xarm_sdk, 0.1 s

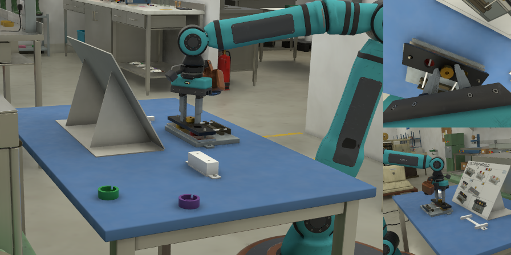R 412 -134 58, 0 1 -100, 63 -78 -1, 36. Camera 1091 1527 476, -37 -90 -24, -93 37 3
arm.set_servo_cartesian([412.3, -133.9, 57.9, -179.7, -0.1, 39.1])
arm.set_gripper_position(279)

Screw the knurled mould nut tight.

arm.set_servo_cartesian([411.8, -133.9, 57.9, -180.1, 0.1, 75.1])
